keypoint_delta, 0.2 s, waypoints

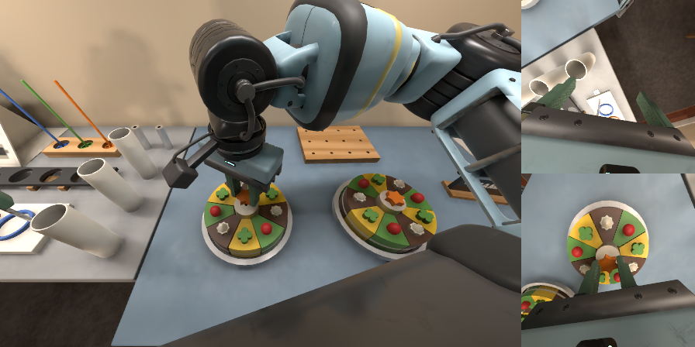R -28 273 178, -1 100 0, -87 0 50, 30. L -363 185 67, 1 100 -1, -62 0 -79, 110. Base. Head -16 50. Camera 379, 0 77 64, 100 0 0

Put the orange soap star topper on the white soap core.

R500510500496500502504500498 L501500500498500501501500499 B500500500 E500499
